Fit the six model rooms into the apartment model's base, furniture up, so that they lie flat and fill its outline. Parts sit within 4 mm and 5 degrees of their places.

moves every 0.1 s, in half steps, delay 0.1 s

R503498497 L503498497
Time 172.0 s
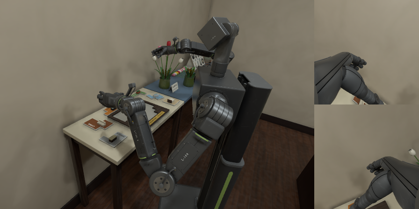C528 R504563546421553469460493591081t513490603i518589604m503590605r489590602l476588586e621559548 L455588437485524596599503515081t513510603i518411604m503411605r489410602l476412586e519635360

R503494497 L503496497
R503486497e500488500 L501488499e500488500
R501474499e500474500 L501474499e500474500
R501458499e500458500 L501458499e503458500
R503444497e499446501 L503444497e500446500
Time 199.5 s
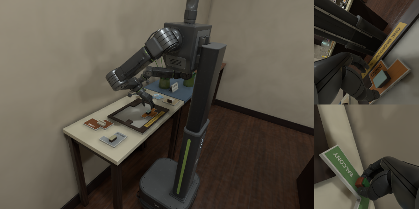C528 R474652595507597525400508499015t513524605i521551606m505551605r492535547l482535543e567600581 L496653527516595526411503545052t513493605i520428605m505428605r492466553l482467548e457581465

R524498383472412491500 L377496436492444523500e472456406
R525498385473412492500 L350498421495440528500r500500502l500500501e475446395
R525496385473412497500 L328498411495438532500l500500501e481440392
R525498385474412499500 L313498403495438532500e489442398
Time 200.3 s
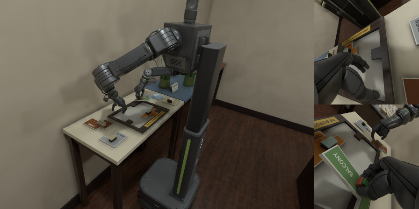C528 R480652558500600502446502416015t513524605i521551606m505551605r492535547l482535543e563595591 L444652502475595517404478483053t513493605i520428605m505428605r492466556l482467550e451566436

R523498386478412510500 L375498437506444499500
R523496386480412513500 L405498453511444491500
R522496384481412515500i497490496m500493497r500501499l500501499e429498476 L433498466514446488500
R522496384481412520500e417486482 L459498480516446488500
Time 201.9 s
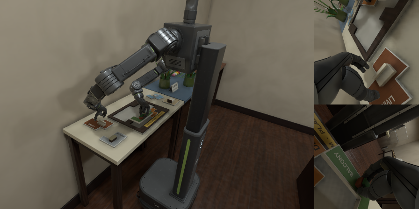C528 R491654497488592464586491449015t513524605i519551605m506551605r492535547l481536542e523588571 L420659490468594510450492414053t513493605i520428605m505428605r492466556l482467550e458568425

R503514501
R503508501
R503504501
hold
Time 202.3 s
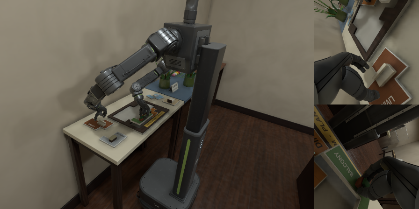C528 R491657497488592464586492449015t513524605i519551605m506551605r492535547l481536542e524589569 L420659490468594510450492414053t513493605i520428605m505428605r492466556l482467550e458568425

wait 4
L501498502
hold
hold
hold
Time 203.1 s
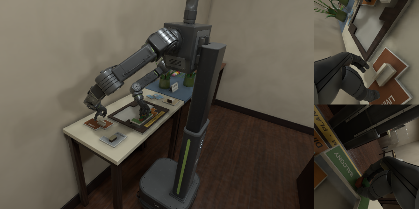C528 R491657497488592464586492449015t513524605i519551605m506551605r492535547l481536542e524589569 L420659490468594510450492414053t513493605i520428605m505428605r492466556l482467550e458568425

hold
R502504499503498501500 L503506501t500495500i500506500m500505500
R501510497504498503500 L503516501
R501514497505496504500 L501528502t500495500m500505500
R501516497505498504500 L501536502t500496500i500505500m500505500
R502516499 L501534502t500496500i500505500m500505500
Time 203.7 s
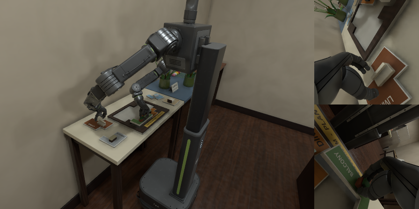C528 R491658496487593465586493450015t513524605i519551605m506551605r492535547l481536542e523589568 L420661490468594510450492414043t513489605i520434605m505433606r492466556l482467550e458569426

R502514499502500503500i500491497r500501500 L503528501t500496500i500505500m500505500
R503514501 L504518500498500501500t500496500i500505500m500505500
R503514501 Lt500496500i500504500m500505500
R504516500 L503502501t500496500i500504500m500505500
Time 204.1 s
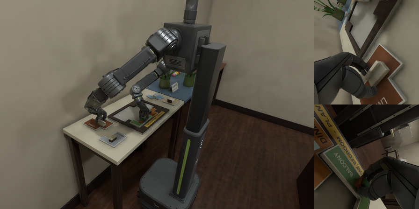C528 R490661496486593466587495450015t513524605i520551605m506551605r492536547l482536542e523590566 L420667491468594510450492414033t513485605i520439605m505439606r492466556l482467550e459573429

R503516498 Lt500495500i500504500m500506500
R503512498 Lt500495500i500504500m500506500
R503508496 Lt500495500i500504500m500506500
R503508496 Lt500498499i500499500m500502499
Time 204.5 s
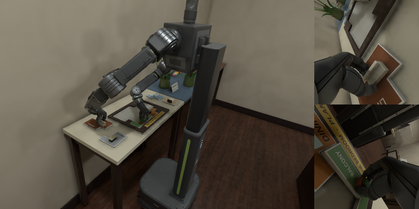C528 R490663496486593466587495450015t513524604i520551605m506551605r492536547l482536542e523590565 L420667491467594509450491414024t513481605i520444605m505444606r492466556l482467550e459573429

R503508496 Lt500491498i500502499m500504498r500500499
Lt501484495i499505498m500507496r500500497l501500498
Lt501481495i499509498m500509496
Li499508498
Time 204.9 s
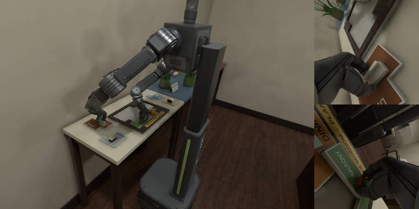C528 R490663496486593466587496450015t513523605i520550605m506551605r492536547l482536542e523590565 L420667491467594509450491414022t513479604i520444605m505445606r492466555l482467549e459574430

Lm500510496r500500498l501500498
Lr500500498
Lm499510496r500500498l500500498
R503504498
R503500498 Lr500500498l500500498
R502494499
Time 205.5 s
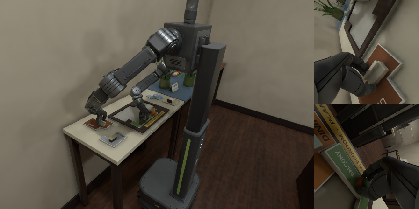C528 R490663496486593466587496450015t513523605i520550605m506551605r492536547l482536542e523590565 L420667491467594509450491414021t513479604i520445605m505445605r492467551l482467546e459574429

R502488499
R503486501 Lr500499498l500499499
R502486503
R502490503
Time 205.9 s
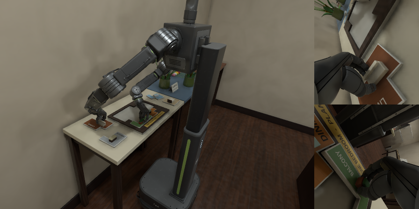C528 R490662496486593466587496450015t513523605i521551605m506551605r492536547l482536542e523590565 L420667490468594509450491414021t513479604i520445605m505445605r492466549l482467544e459573429

Rt502520493m499494498
hold
R503498501 Lr499499499l500499499
hold
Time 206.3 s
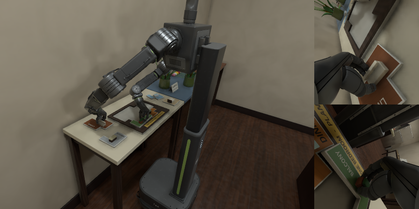C528 R490661496486593466587496450015t513524604i521551605m505552605r492536547l482536542e523590566 L420667491467594509450491414021t513479604i520445605m505445605r492466548l482466544e459573429

Ri498490496m500493497
hold
hold
hold
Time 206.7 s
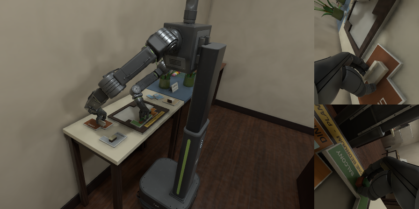C528 R490661496486593466587495450015t513524604i521551605m505552605r492536547l482536542e523590566 L420667491467594509450491414021t513479604i520445605m505445605r491465547l482465543e459573429

R504498503
hold
hold
hold
R504498503491500500500
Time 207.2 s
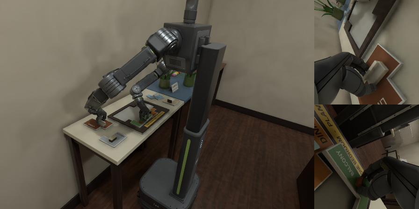C528 R490661496486593466587495450015t513524604i521551605m506552605r492536547l482536542e523590566 L420667491467594509450491414021t513479604i520445605m505445605r491465547l482465543e459573429

R504498503482502501500
R504500503480502502500
R503502501
R503508501
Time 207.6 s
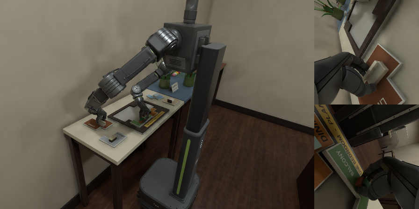C528 R491661496485590459586492450015t513524604i521551605m506552605r492536547l482536542e525591567 L420667491467594509450491414021t513479604i520445605m505445605r491465547l482465543e459573429

R503512501
R502514499
R502514499
R503512496
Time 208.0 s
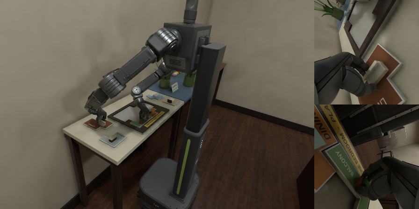C528 R490663496485589458586491450015t513524604i521551605m505552605r492536547l482536542e526592567 L420667491467594509450491414021t513479604i520445605m505445605r491465547l482465543e459573429

R503508496
R504504495
hold
hold
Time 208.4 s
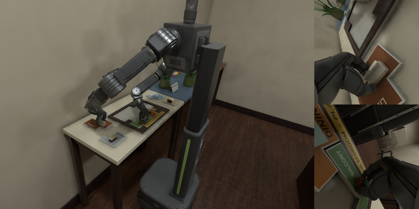C528 R490664496484589458586492450015t513524604i520551605m505552605r492536547l482536542e526592565 L420667491467594509450491414021t513479604i520445605m505445605r491465547l482465543e459573429

Rt502515496i498493498m500495498 L503482501
Rt501505499i499498500m500498500 L503462501
R503498498t500499500i500501500m500501500 L503432501e483452470
R503496498t500499500i501501500m500502500 L507414501499502498500e481440462
R503492498t500499500i501502500m500502500 L514420504499508498500t501493497i499504499m500504499r500499500e483446470
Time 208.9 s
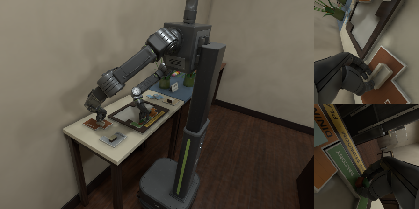C528 R490664496484589458586492450017t514522605i520551605m506552605r492536547l482536542e526592565 L420663491467594509450491414003t514467602i519450604m505452603r491465547l482465543e458570427

R503484501t500499500i500503500m500503500 L524440510498516497500t500496499i500503500m500503500
R504460503t499496499i500507500m500507500r500499501l500499501 L538466518497526495500t498508505i501498503m501498504r500501508l500502507
R504450503t499490499i500512500m500512500l501497502 L540482519496528493500i501499502m501499503r500502508
R504458503t499486499i500516500m500515500r500498505l500499503 Lt499505503i501501501m501500502
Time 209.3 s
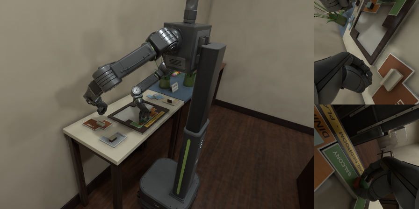C528 R491662495485590458586492450024t514519605i521555605m506556605r492536547l481535543e526591566 L422652492469595510444491417000t514463601i519453604m505456603r491465549l482466544e456563423

Rt499491500r500499504l501498503 Lt500498501i500505500m500504501
Ri499507500r500498504l500499505 L506498503500504500500t500495500m500504500
Rr500500504 L504500500500502500500i500505500
Rr500500504l500500503 Lt500496499i500503499m500503499l501500500
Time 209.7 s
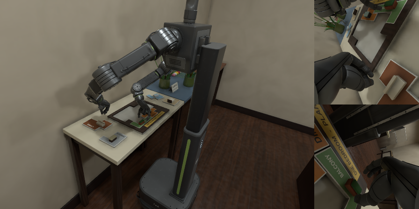C528 R491657496484589458586492450050t512508604i520570605m506570605r492534551l482533546e526591569 L426651493472595512437491423000t513467605i520455606m505457606r491466555l482467550e456563423

Lt501489496i499506498m499506497r500500498l501500499
R503498501 L503498501t502485494i498507497m499508496
R503488501l500500501 Lt501493497i499500499m499501498
R503474501 Lt500511501i502486502m501486501r500500501
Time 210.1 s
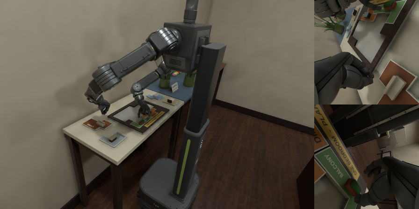C528 R491657496485589458586492450051t512508604i520571605m506571605r492534555l482533549e526591569 L426651493472595512437491423000t513464604i520458605m505459605r491466554l482467549e456563424

R504468507501506497500 L500500500500498500500t500527501i501472501m501473501l500500501
R505472518501512493500 L499502498501496502500t500528501i500475500m500476501r500500502
R509482536503528485500 L496504497t500521500i499483499m499481500
R512490558502546476500 L496506497501494502500i499493499
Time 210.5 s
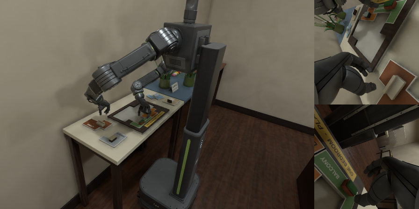C528 R491653496485590459585491448051t512508604i520571605m506571605r492534555l482533550e526590572 L426652493472595512437491422034t513483605i521435606m506437606r492466555l482467550e456563424

R516496578507564471500 L494508497501494502500
R520498592507576468500 L494508497501492502500
R521498598510584474500 L493508495501492502500
R522498600511588478500e598488592 L493508495501492502500
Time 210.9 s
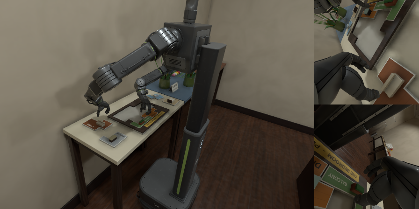C528 R493652507486593466564482425051t512508604i520571605m506571605r492534555l482533550e535591583 L424653493471595511440491420052t513493605i520429605m505428606r492466556l482467550e456564424

R525500601513592486500 L492510493501492502500
R525500601509592492500 L492512493501492502500
R525498601506592499500 L490512494501492502500
R525498601505592504500 L490510494501492502500
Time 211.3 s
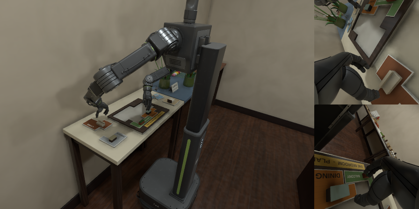C528 R496652524482596480518484403051t512508604i520571605m506571605r492534555l482533550e552589597 L423655492470595511444492418052t513493605i520428605m505428606r492466556l482467550e457565424

R523498602502592508500 L491510496501492502500
R525498601499592510500 L493510495501492502500
R523498602493590508500 L493510495501492502500
R523500602490590506500 L493508495501492502500
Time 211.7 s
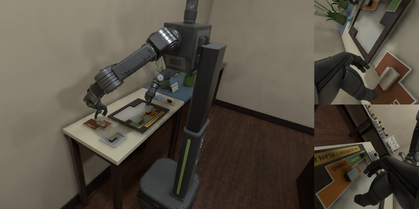C528 R499652540474596494468485406051t512508604i520571605m506571605r492534555l482533550e573585604 L421657491469595510447492415052t513493605i520428605m505428606r492466556l482467550e457566424

R520500601489590501500 L493506495
R520502601488590495500 L495506496499494503500
R519502604489590488500 L496504497
R520502606489592481500e584528400 L498502497
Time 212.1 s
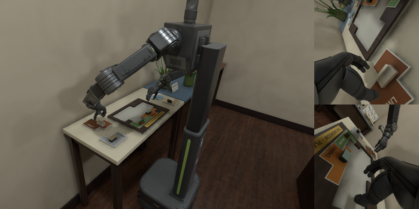C528 R501651556471596501428480433051t512508604i520571605m506571605r492534555l482533550e592584599 L419658490468594509451492413052t513493605i520428605m505428606r492466556l482467550e458567425

R519502608490592474500e562536390 L499500498
R519504608493594467500e537544383
R519504608497596463500e509550385
R520504606503596460500
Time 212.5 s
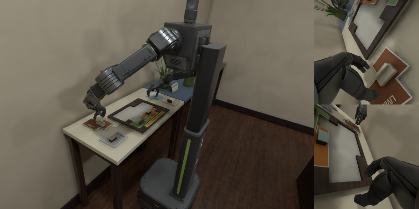C528 R504651573485599505404487477051t512508604i520571605m506571605r492534555l482533550e603589584 L419659490467594508452491413052t513493605i520428605m505428606r492466556l482467550e458567425

R520504606509598458500
R519502604515596462500
R518502602522594465500
R518504598526590472500
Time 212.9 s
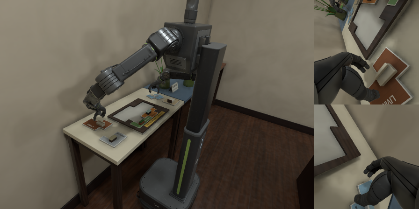C528 R508652591510599509404507528051t512508604i520571605m506571605r492534555l482533550e599597569 L419659490467594508452491413052t513493605i520428605m505428606r492466556l482467550e458567425

R516516585528578480500
R514532566525564488500
R510542542518542492500e454514480
R506542522511524496500e473508497
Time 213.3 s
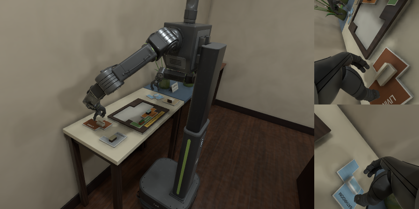C528 R510653605527595513428511568051t512508604i520571605m506571605r492534555l482533550e587603560 L419659490467594508452491413052t513493605i520428605m505428606r492466556l482467550e458567425

R504532507e488504507
hold
hold
hold
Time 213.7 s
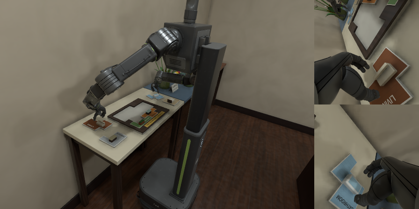C528 R511659608530594515435509576051t512508604i520571605m506571605r492534555l482533550e584604560 L419659490467594508452491413052t513493605i520428605m505428606r492466556l482467550e458567425

R502502499
hold
hold
R503508501t500505500i500496500m500495500 L503508501t500495500i500504500m500505500
R503518501t500506500i500495500 L502520499502498499500i500505500
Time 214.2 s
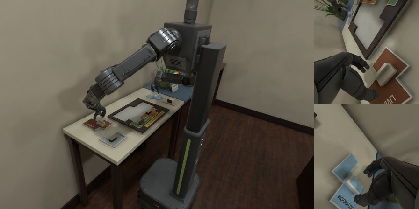C528 R511659608530594515435509576051t512508604i520571605m506571605r492534555l482533550e584604560 L419659490467594508452491413052t513493605i520428605m505428606r492466556l482467550e458567425

R503530501m500495500 L502532499t500495500i500505500m500505500
R501536502t500505500i500495500m500495500 L502540499t500496500i500505500m500506500
R501534502t500504500i500495500m500495500 L502538499t500496500i500505500m500506500
R502526499t500504500i500495500m500495500 L503530501t500496500i500505500m500506500
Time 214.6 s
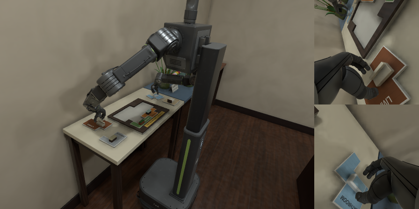C528 R511663608530594515435509576039t512514604i520566605m506565605r492534555l482533550e583604560 L419663489468594509452492412041t513488605i520434605m505434606r492466556l482467550e459571427

R502516499t500504500i500494500m500495500 L502518499t500496500i500505500m500506500
R502508499t500504500i500495500m500495500 L503510501t500496500i500505500m500506500
R503504501t500504500i500494500m500495500 Lt499495500i500505500m500506500
Rt500504500i500494500m500495500 Lt499495500i500505500m500506500
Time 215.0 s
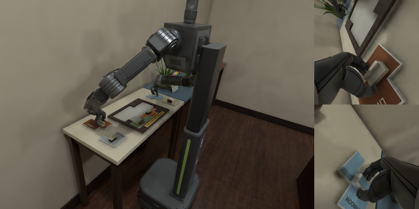C528 R511667608530594515435509576028t512518604i520559606m506559605r492534555l482533550e582604559 L419667490468594509452492412030t513483605i520440605m505442606r492466556l482467550e460574429

Rt500504500i500494500m500495500 Lt500495500i500505500m500502499
Ri500498499m500498499 Lt500499500i500506500
Rt501511497i499496498m499496498r500500498l501501498 Lt500496499i500502500m500504499
Rt502518495i499493497m499494497 Lt501489497i499504498m500507498r500500499l500500499
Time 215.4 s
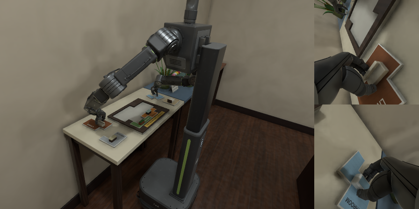C528 R511667608530594515435509576024t512519605i520555606m506555605r492534555l482533550e582604560 L419667490468594509452492412024t513481605i520445606m505444605r492466556l482467550e460574430

Rt502519495i499492498m499493497r500500497 Lt501481495i499507497m500510497r500500497l500500498
Ri499490498m500491497l500500498 Lt502479494i499509497m500510496l501500498
Rr500500498l500500498 Ll501500498
Ri499490497r499500498 Lr500500498l501499498
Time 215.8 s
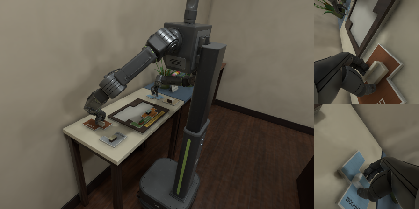C528 R511667608530594515435509576021t513521604i520555606m506555605r492534552l482533547e582604559 L419667490468594509452492412021t513479605i520446605m505446606r492466553l482467548e460574430

Rt501518495r499500498l500500498 L503488501r500500498
L503470501r500500498l500500498
Rr500500498l500500498 L503444501500502500500
L505418502t501481494r500500498l500500498e481440462
L516414505499510498500
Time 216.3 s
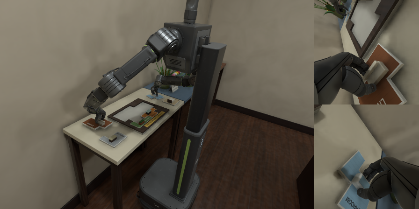C528 R511667608530594515435509576021t513521604i520555605m506554605r491534550l482533545e582604559 L419664490468594509452492412021t513479605i521446605m505446606r492467551l482467546e459571427

Rr500501498l500501498 L529430511496520497500
L550456520494536494500r500499498l500499499
L570478532492552491500
L589490540491566489500
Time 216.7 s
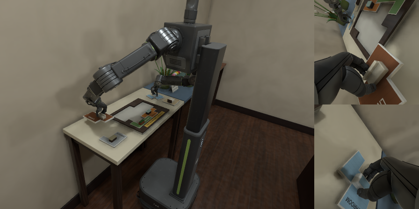C528 R511667608530594515435509576021t513521604i520555605m506555605r492535548l482534543e582604559 L422653491469595510445491417021t513479604i521445605m506446606r492466549l482466544e456563423

L600494547494576490500
Rr500501499l500501500 L608498549495582491500
L612498552498586492500
L613498551499586494500e482520558
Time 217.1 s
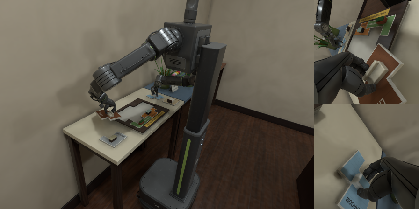C528 R511667608530594515435509576021t513521604i520554605m506554605r492535547l482535543e582604559 L437652498479596516417492444021t513479604i521445605m506446606r492466548l482466544e455565427

L613498551502586495500
L612498549504586495500
L612498549507586496500
L611498550508584498500
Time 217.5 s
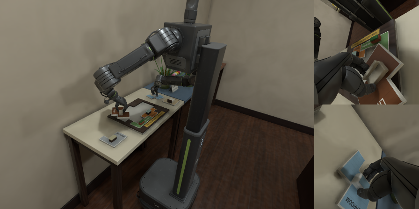C528 R511667608530594515435509576021t513521604i520554605m506554605r492536547l481535543e582604559 L455652506492597524401494488021t513479604i521445605m506446606r492466548l482466544e452568436

L607498548512582500500
L595500543512572500500
L577502535511558503500
L556506526508542502500e500514546
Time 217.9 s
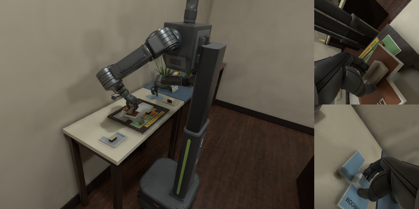C528 R511667608530594515435509576021t513521604i520554605m506554605r492536547l481535543e582604559 L472652514504595530406494532021t513479604i521445605m506446606r492466548l482466544e452573446

L536512514505526502500e500510532
L520518507
L510522501
L504520500
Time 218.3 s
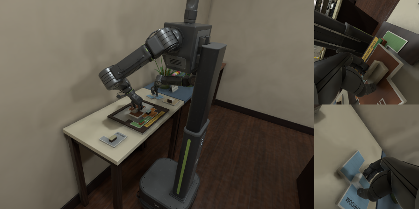C528 R511667608530594515435509576021t513521604i520554605m506554605r492536547l481535543e582604559 L479653517509594532413492549021t513479604i521445605m506446606r492466548l482466544e452575453

L502514499
L502508499
hold
hold
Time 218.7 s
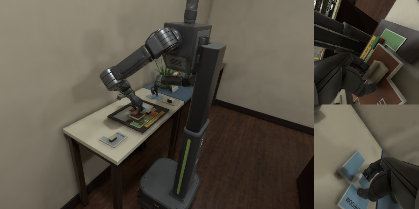C528 R511667608530594515435509576021t513521604i520554605m506555605r492536547l481535543e582604559 L480656517510594532414492550021t513479604i521445605m506446606r492466548l482466544e453576454

hold
hold
hold
L501500497
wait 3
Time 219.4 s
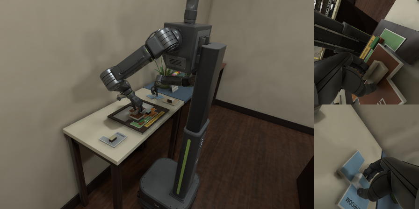C528 R511667608530594515435509576021t513521604i520554605m506555605r492536547l481535543e582604559 L480657517510594532413492549021t513479604i521445605m506446606r492466548l482466544e453576454

L501506497501502497500
L501514497502504495500
L501520497
L502522499
L502522499
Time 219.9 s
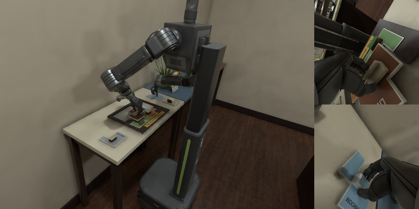C528 R511667608530594515435509576021t513521604i520554605m506554605r492536547l481535543e582604559 L480659517512594532414494551021t513479604i521445605m506446606r492466548l482466544e454577454

L502520499
L502518499500500500500
L502516499
L503512498
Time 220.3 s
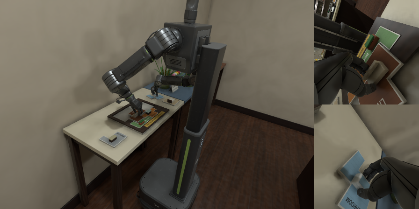C528 R511667608530594515435509576021t513521604i520554605m506555605r492536547l481535543e582604559 L480662517513594532414494551021t513479604i521445605m506446606r492466548l482466544e455579455

L505508497
hold
hold
L503500498
